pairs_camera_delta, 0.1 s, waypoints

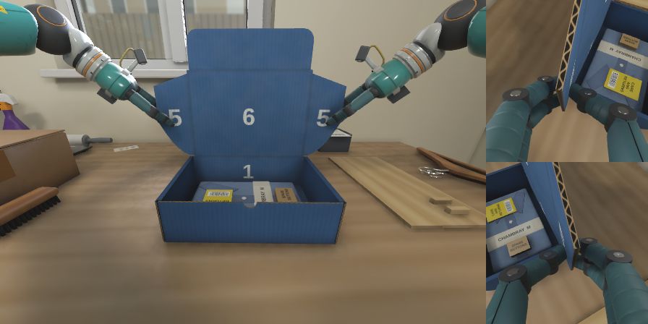R 207 -98 441, -64 54 54, 42 -34 84, 0, tips 0 -7 144, 12 5 146, -12 8 146. L -176 -97 448, 66 54 52, 38 36 -85, 0, tips 0 9 144, 12 -4 145, -12 -6 146. Base. Head 0 22. Camera 1006, 0 -93 -38

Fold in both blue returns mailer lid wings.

R: position x=-20 y=+10 z=-23 rotation rx=-0.9 ry=+23.3 rz=+10.9 thumb thumb_x=+0 thumb_y=+25 thumb_z=-16 index index_x=+0 index_y=-20 index_z=-11 middle middle_x=+0 middle_y=-23 middle_z=-12 | L: position x=+19 y=+10 z=-24 rotation rx=-1.3 ry=-23.1 rz=-10.5 thumb thumb_x=+0 thumb_y=-26 thumb_z=-16 index index_x=+0 index_y=+20 index_z=-11 middle middle_x=+0 middle_y=+22 middle_z=-12 | base forward=+0 left=+0 turn_left=+0.0 | head pan=+0.0 tilt=+0.2
